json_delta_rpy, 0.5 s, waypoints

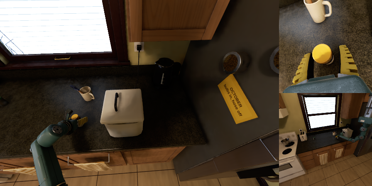R -18 530 52, 20 66 -72, 96 -29 0, 74. Base. Camera 227 73 702, 23 61 -75, 94 -35 0

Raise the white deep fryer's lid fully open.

{"arm": {"position": {"x": -5.0, "y": -21.7, "z": 25.7}, "grip": 0.80}, "base": {"forward": -0.1, "left": 0.0, "turn_left": 0.0}}
